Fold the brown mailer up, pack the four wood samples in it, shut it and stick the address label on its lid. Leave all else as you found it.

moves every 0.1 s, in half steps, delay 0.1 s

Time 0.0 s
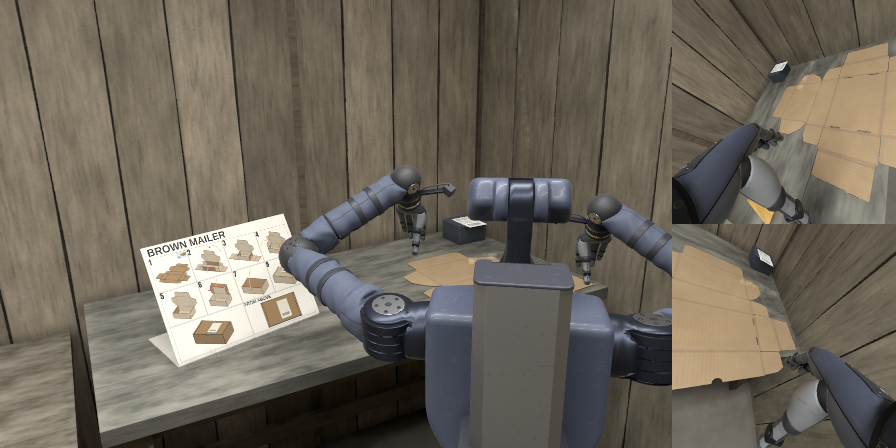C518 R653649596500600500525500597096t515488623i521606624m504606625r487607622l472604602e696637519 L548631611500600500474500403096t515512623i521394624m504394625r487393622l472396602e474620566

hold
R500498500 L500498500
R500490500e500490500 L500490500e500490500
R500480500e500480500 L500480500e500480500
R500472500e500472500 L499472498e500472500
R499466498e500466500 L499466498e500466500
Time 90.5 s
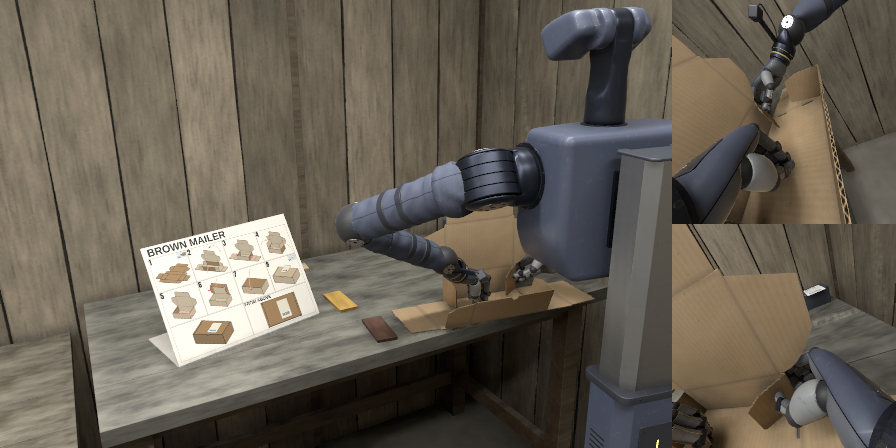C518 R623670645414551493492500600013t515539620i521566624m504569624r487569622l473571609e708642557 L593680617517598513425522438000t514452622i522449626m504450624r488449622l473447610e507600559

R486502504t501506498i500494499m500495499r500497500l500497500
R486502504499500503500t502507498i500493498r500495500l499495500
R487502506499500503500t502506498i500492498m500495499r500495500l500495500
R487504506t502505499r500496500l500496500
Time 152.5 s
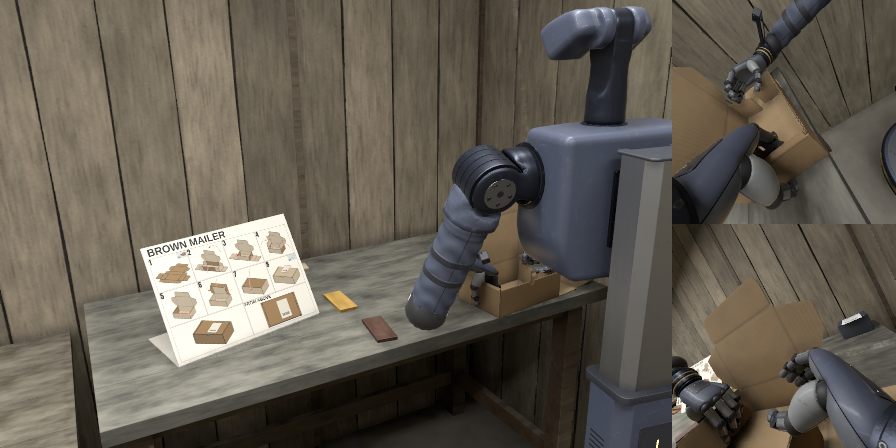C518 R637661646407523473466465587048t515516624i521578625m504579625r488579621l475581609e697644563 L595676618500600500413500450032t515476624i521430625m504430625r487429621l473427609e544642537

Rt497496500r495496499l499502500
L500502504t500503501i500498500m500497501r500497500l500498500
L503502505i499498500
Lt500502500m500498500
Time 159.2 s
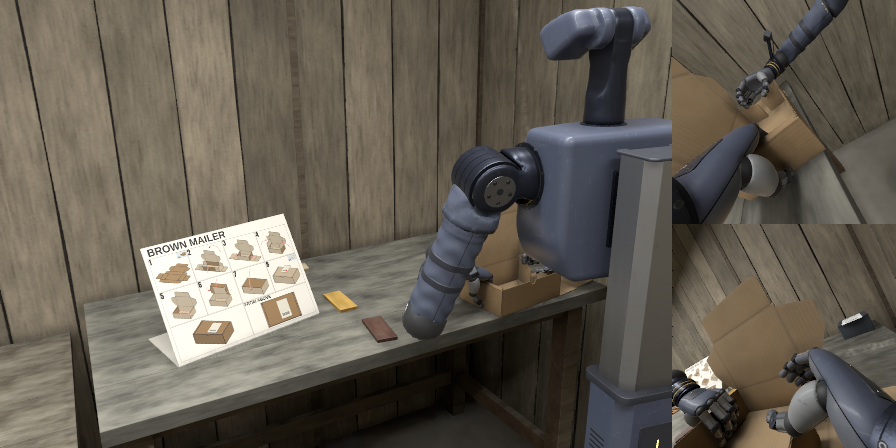C518 R637662646407523473466465587049t515515624i521578625m504579625r488579622l475580609e697644563 L594678617521597511415524453005t516460623i521441624m504440623r488440620l473435609e541643528

L497502508511496482500i499509496l500503500
Rr495496499 L496506506507494486500m500499500r500501500
L496510506507494486500i500507497m500501500
L494516507507494486500t502470486r500501500l500503499
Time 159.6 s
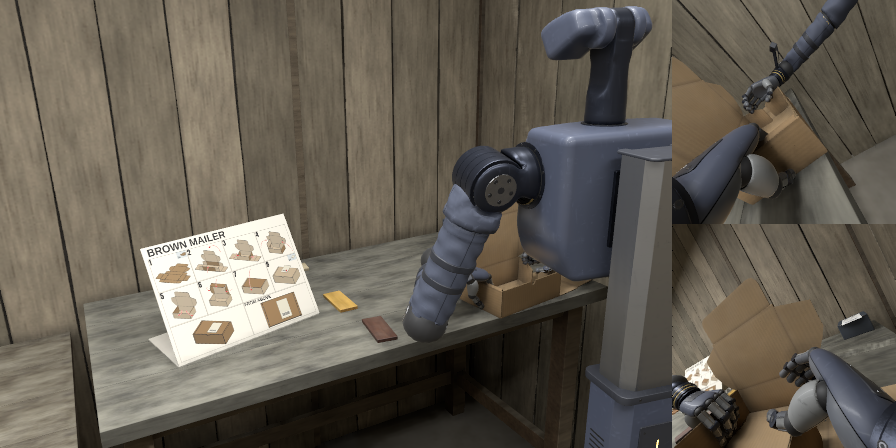C518 R637662646407523473466465587048t515515625i521578625m504579625r488579621l475580608e697644564 L595678617527595515416531455007t516463624i520441623m504440623r488441620l472434609e541644526

L494520505508494485500r500501500
Rr495496500 L494526505508494483500t501469486l500503500
L494532505507494481500t502469485i499510496r500502500l500502500
Rl502497501 L493534503
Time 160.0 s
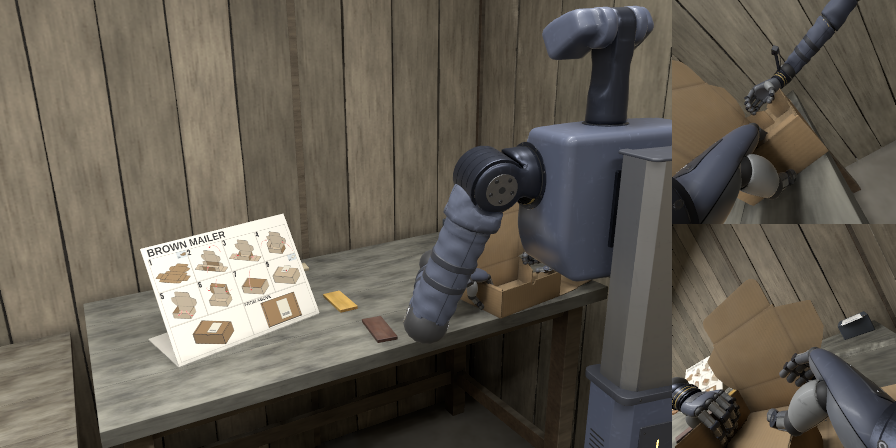C518 R637661645407523473466465587048t515516625i521578625m504579625r487580622l475580608e696643564 L595678617529594518417534455009t517464624i521440623m504440623r488441621l473432609e541644525

Rr495495499 L493534503r500501500l500502500
Rl502498501
Rr496494499
Rl502499500 Li500510497r500499500l500502500
Rl501499500
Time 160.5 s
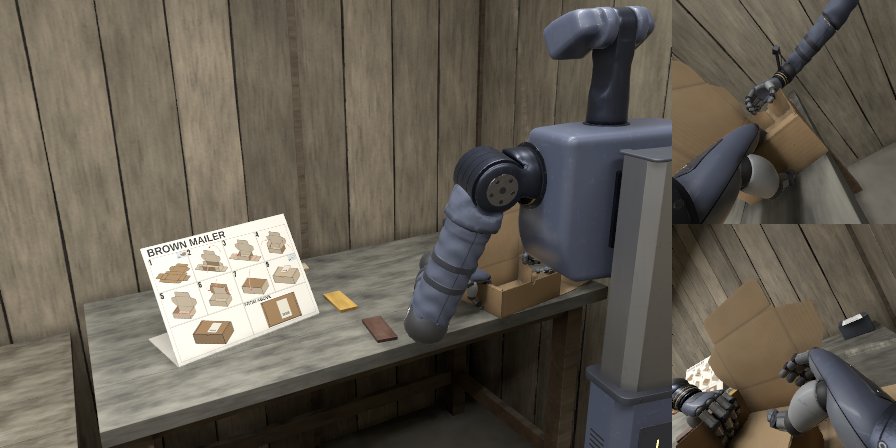C518 R637661645407523472466464587048t515516625i521578625m504579625r487580622l475580609e696644564 L595679617529594518418534455008t518463624i521440623m504440623r488440621l473429609e541644525

Rr496493499 Lr500501500
Rl501500500 Lt501474489i499508498m501500500l499502500
Rt497497499 L495536503t500478492i499505499m500499500
Lt500481493i500504499m500498500r500499500l500502500
Rr496492499 Lt499482494i500504499
Rt497496500l500501500 Lt499484495i500504500m500499501r500501499l500502501
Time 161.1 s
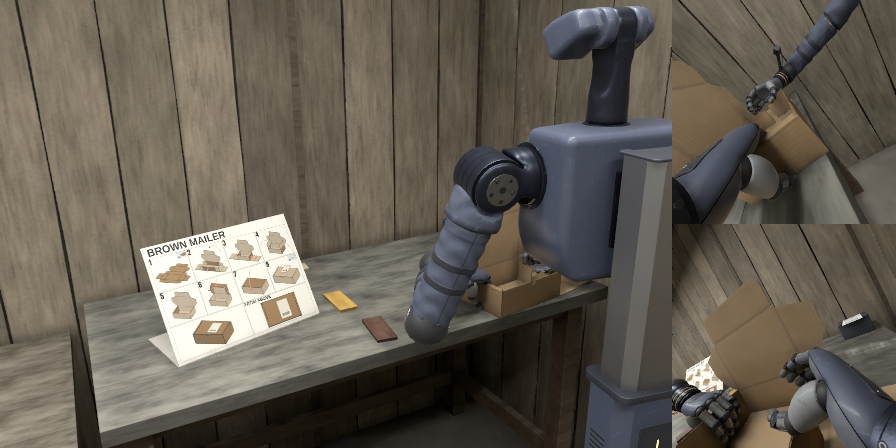C518 R637661645407523473466465587048t515516624i521578625m504579625r487580622l475580609e696644564 L595679617530594519418535454011t517464624i521437624m504438624r487439622l473428609e541644525

Rr497492499 Lt499485496l499501501
Lt499485496i500505499
Lt499486496i500505499l500501500
Rt498497500
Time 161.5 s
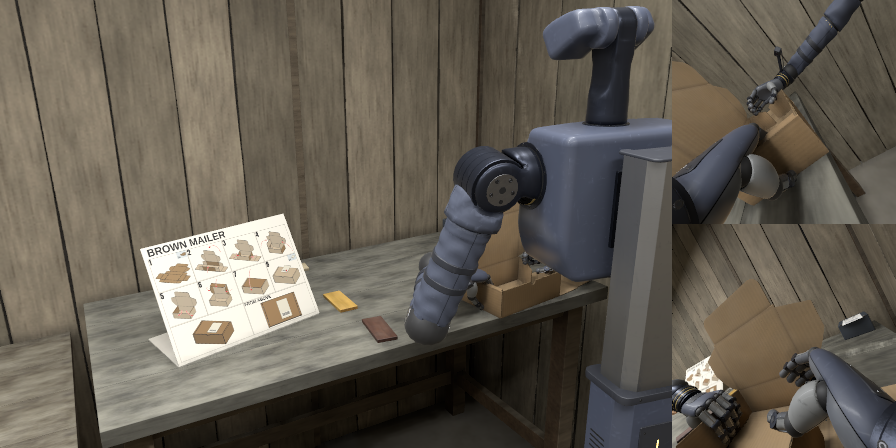C518 R637661645407523473466465587049t514515624i521578625m504579625r487580622l475580609e697644564 L595679617531593519418536455014t517465624i521436625m504437625r487438622l472425609e541644524

Rl500502499 L495532503500498491500t499493498i500502500m500500499r500501500l500501500
Rt498498500r497492499 L495526504495498498500t500499500i500501500m500499500r500500501l500501500
Rl499502500 L495520504494498505500t500501500i500499500m500498500r500499500l500499500
L497512504493498508500t500503500i500497500m500497500r500497499l500498500
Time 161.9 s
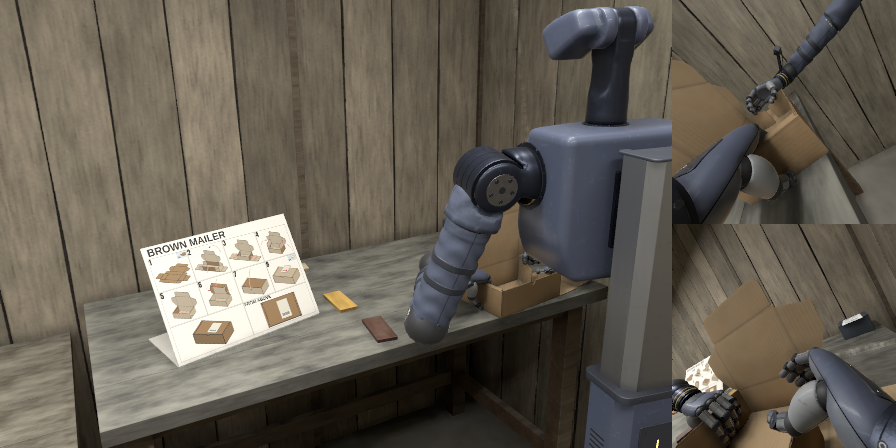C518 R637661645407523472466465587050t515514625i521578625m504579625r487579622l475580608e697644564 L595679617528594517418533454015t518466624i521435625m504436624r487437622l473424609e541644526

L500504504491498509500t500504500i500496500m500496500r500496499l500497500
Rl498504500 L500498504490498511500t500505500i500496500m500496500r500496500l500496500
Rt498500499 L503492505489498514500t499508500i500496500m500496500r500494500l500496500
L505492506487500519500t498507500i500496500r500495500l500500501
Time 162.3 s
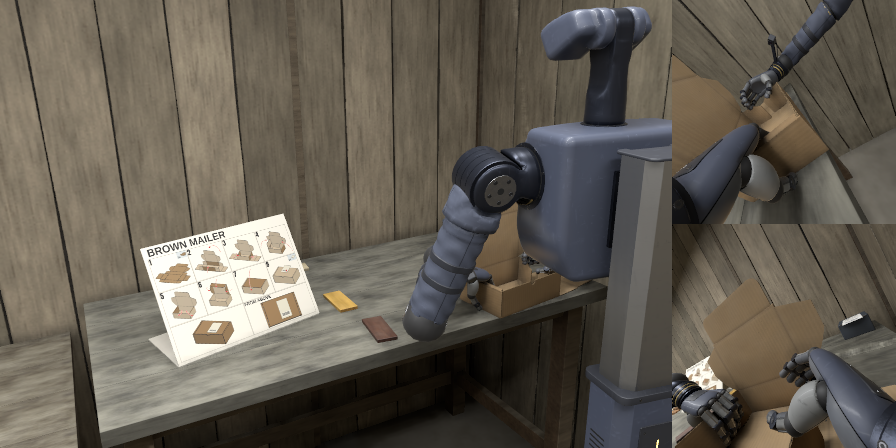C518 R637661646407523473466465587050t515514625i521578625m504579625r488579622l476579609e697644563 L594678617519598511415522451025t518470624i521430625m504431625r487432622l473420609e541643529

Rl497505500 L505492506486500522500m500498500r500497500l500504500
Rt498499500 L505494506487500524500m500500501r501500500l500506500
Rl496505500 L505496506489500518500m500500501r500501500l500506500
hold
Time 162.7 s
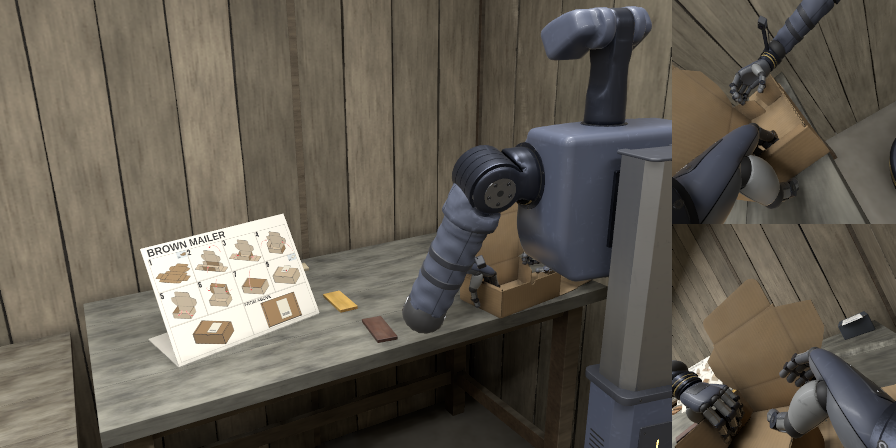C518 R637661646407523473466465587048t515515624i521578625m504579625r488579622l475580609e697644563 L595676618502600502413503450034t516476624i521427625m504427625r488428622l472424609e542642537

Rl496504500 Lt499501500m500501500l500502500
hold
hold
Rr497492498 Lm500502499
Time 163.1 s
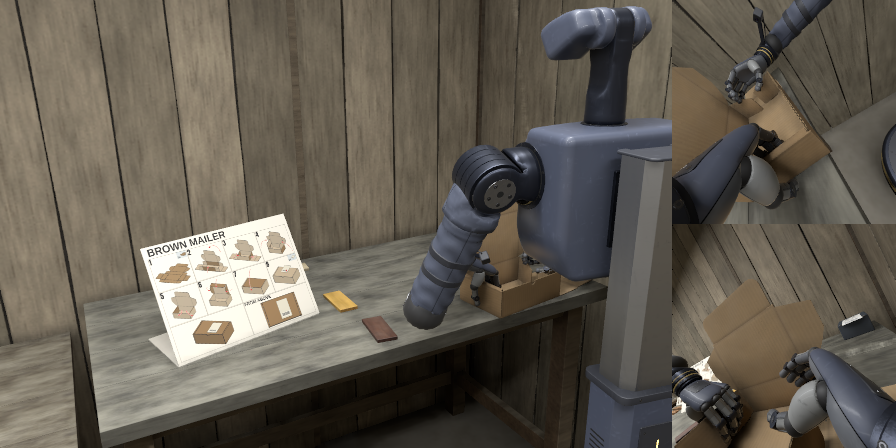C518 R637661646407523473466465587048t515515624i521578625m504579625r488579622l473582609e697644563 L595676618501600500413501450035t515477624i521427625m504427626r487429622l472427609e542642537

hold
Lt500503500i500497500m501499499r500498500l500497500
L501502506
Rr496494499l498502500 L503502505i500499500m500498500l500498500
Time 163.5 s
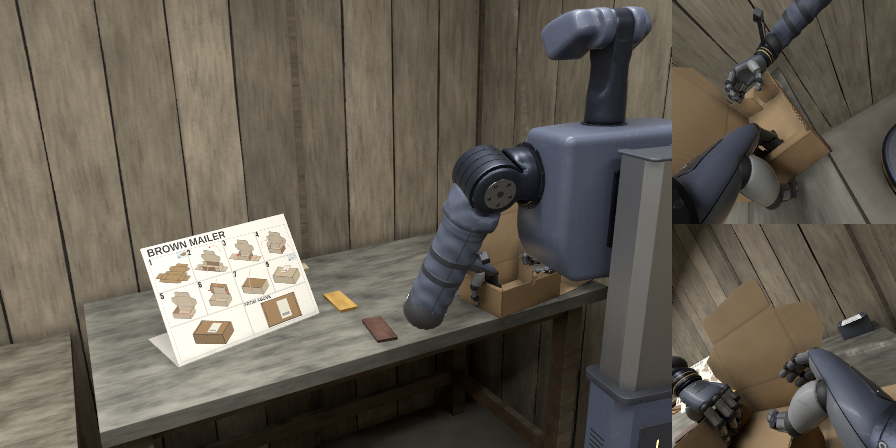C518 R637661646407523473466465587048t515515624i521578625m504579625r488578621l473582609e697644563 L595676618501600500413501450039t515479624i521424625m504426625r487427622l472425609e543642537

L503502505i500503500
Rt498499500l498501499 L503504505
Rt498499501
Lm500501500
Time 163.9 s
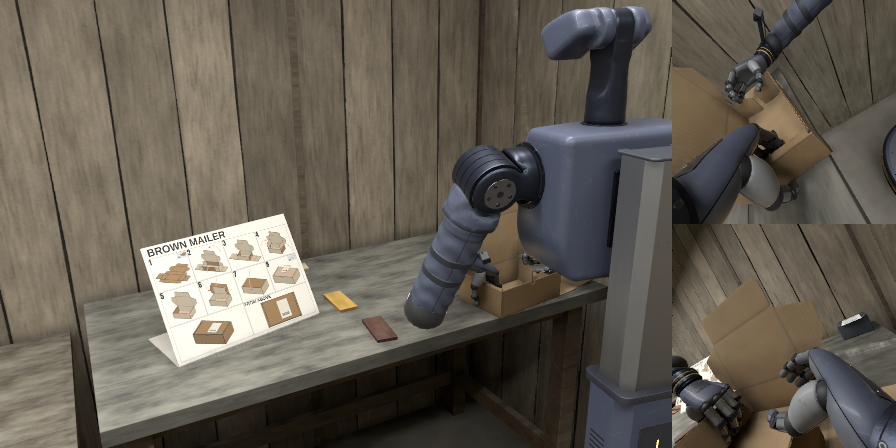C518 R637662646407523473466465587049t515515624i521578625m504579625r488578621l472583608e697644563 L596676618501600500413501450039t515479624i521426625m504425625r487427622l472425609e543642538

Rl499500500 L500504504i499502500m500502500
L502506504
Rr496494500l499499501 L503506505
Rt498500499r496495500 L501506506
L501506506
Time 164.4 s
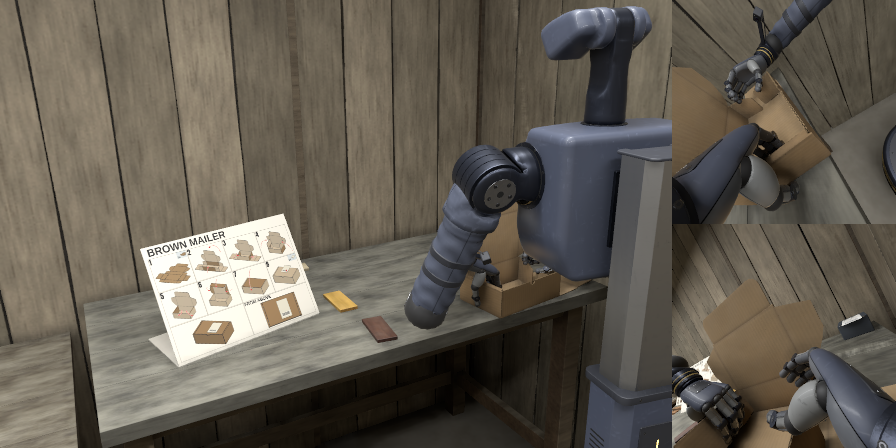C518 R637662646407523473466464587049t514514625i521578625m504579625r488579621l472583609e697644563 L596677618501600500413501450037t515479624i521428625m504427625r487427622l472425609e543642538

Rt498500499l499498501 Li500500501
hold
L499502503t500496500i500499500m500505500r500505500l500505500
L496502500
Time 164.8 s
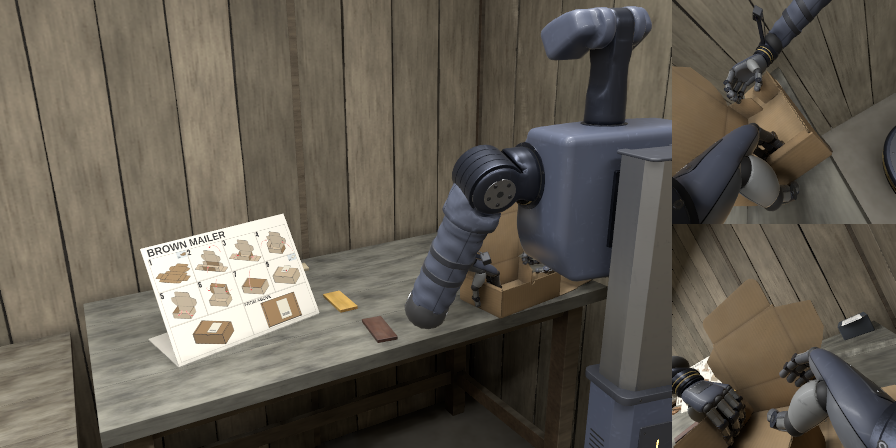C518 R637662646407523473466464587048t515516624i521578625m504579625r488579622l472582609e697644563 L596677619501600500413501450037t515479624i521427626m504427625r487427622l472425609e543642538

Rl500498500 L493502499t500496500m500500501r500505500l500505500
L491500500t500497501m500499500r500505500l500505500
Lt500497500r500501500l500505500
Rl500497500 Lt500496500l500506500
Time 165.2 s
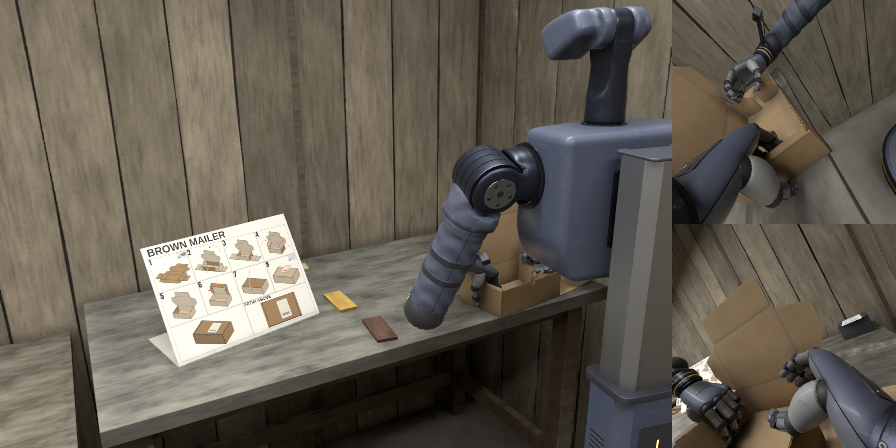C518 R637662646407523473466464587048t515516624i521578625m504579625r488579622l472582609e697644563 L595677618501600500413501450032t515475625i521427625m504428626r487432622l472432609e542642537

L496502502504500494500t500495500l500506500
Rr496495499 L494502501509500482500l500506500
Rl500497501 L493504499514500474500t500496500l501500500
L493504499517500470500t500496500l501500499
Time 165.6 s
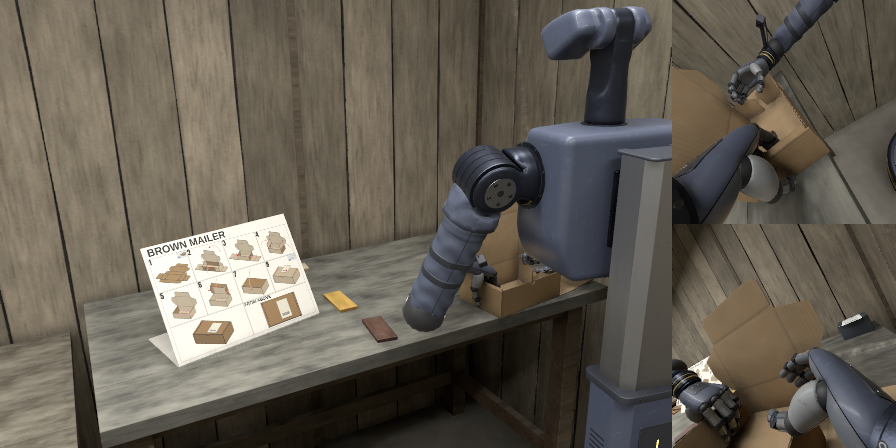C518 R637662646407523473466464587048t515516624i521578625m504579625r488578622l472582609e697644563 L595677618510599505414511451027t515469625i521426625m504428626r487432622l472437610e541643532

Rt498498500l500496501 L493504499518498467500t500496500
Rr496496499 L493504499516498468500t500496500
L494504501513500476500t500500499i500501500m500501500r500501500l501497500e494502474
Lt501489496i500507499m500504499r501502499
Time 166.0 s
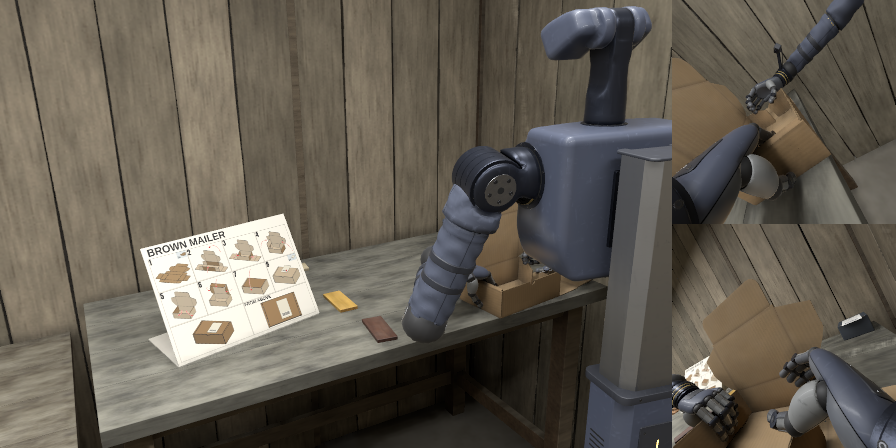C518 R637661646407523473466464587049t515515624i521578625m504579625r488578621l472582609e697644563 L595677617532593517419536454024t515466625i521426625m504428626r487432622l472433609e540644524

Rr495496499 Lt502477491i500513498m500507498r501504499l501500500
L497502504t503469486i500516496m500508497r501505498
Rt499499500l500496500 L500502504497498504500t503471487i500511497r500504499
L503504505492498515500t503471486i500509497m500504499l500504499
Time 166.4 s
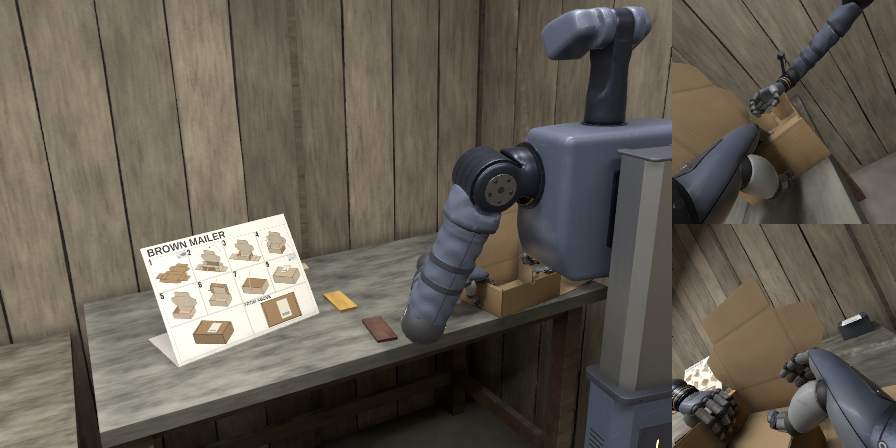C518 R637661646407523473466464587049t514515624i521578625m504579625r488578621l472582609e697644563 L594677617532593518419537455012t516463623i521436624m504435623r488435621l473429609e539643525

Rr495496500 L505504506486498522500t503472487r500502500
Rl501495501 L508506507485498525500m500503500l500504500
Rr496496500 L509506509483498526500i499509498m500504499r500502500
Rt499500500 L511506510484498527500r500503499
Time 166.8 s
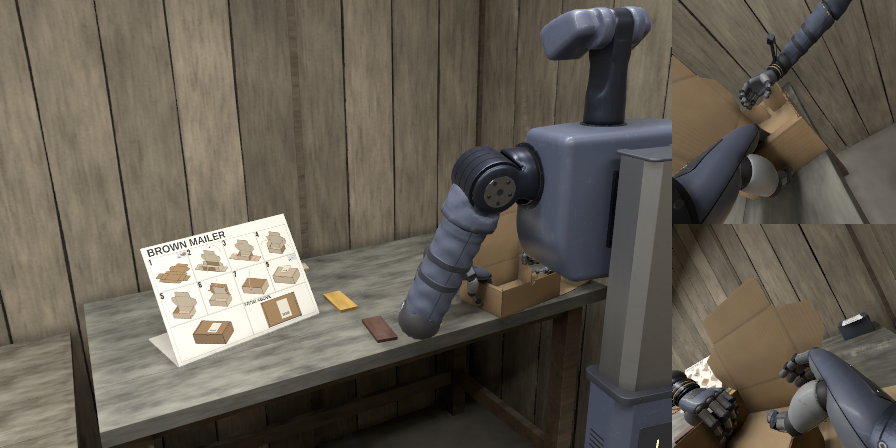C518 R637661646407523473466464587049t514515624i521578625m504579625r487579622l472582609e697644563 L593678617514599509414517451005t516457622i521437623m504437624r488437621l473433609e539642531

L511508510484500527500m500504499l500501500
Rl501494500 L511512510482500528500t502476488i500509497l500502500
L511512508486500522500
L508512507492500511500i500508498r500501500
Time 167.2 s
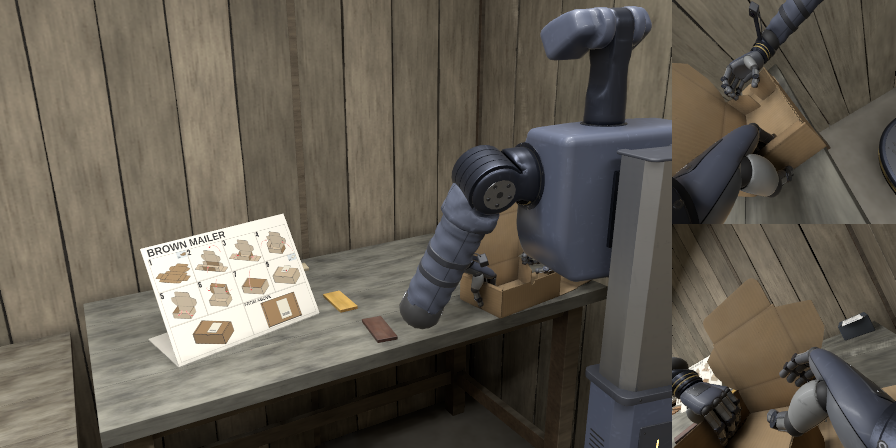C518 R637662646407523473466464587048t515515624i521578625m504579625r487579622l472582609e696644564 L594678617494600497414493450004t516458622i521439623m504439623r488439620l473435609e542640540

Li500507498
Rr496495499
Lr500501500
Lm501502500
hold
Rr496495499 L505512506499500498500t500482492i500503499m500500501
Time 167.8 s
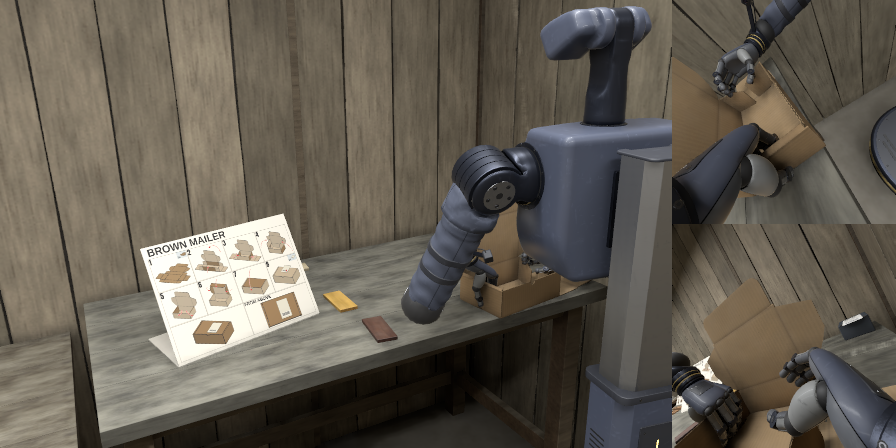C518 R637662646407523473466464587048t515515624i521578625m504579625r487579622l472580609e696644564 L594678617491600495414490450004t516458622i521439623m505439623r488439620l473436609e542640541

L505510506502500495500t499488495i500500501m500498501
L504510505504500494500t498492497i500498501m500497501r500499500
L504510505503500492500t498494498i500497501l500499500
L505508506502500495500t498497499
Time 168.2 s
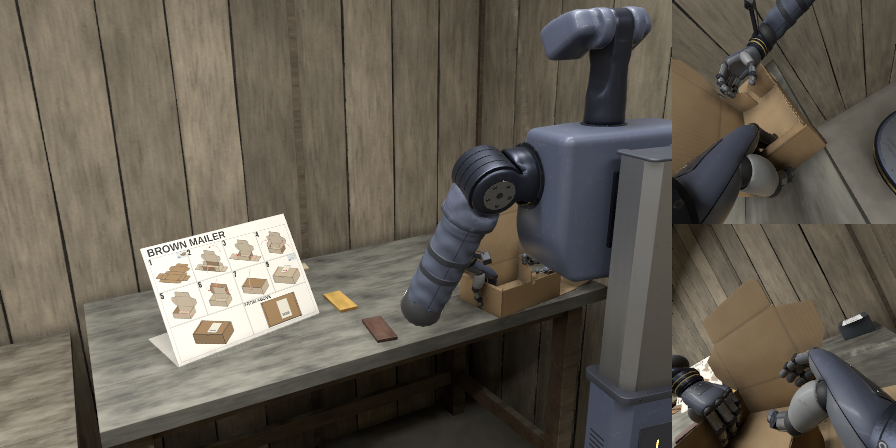C518 R637662646407523473466464587048t515515624i521578625m504579625r487579622l472580609e696644564 L594678617496600498414495450008t516459623i521436624m504436625r488438620l473436609e541641539

Rl502496501 L505508506501500497500t498498499i500498500r500499501
Rr496495499 Lt500497499m500499500r500498501
Rl501497501 Lt500497499i500498500
hold
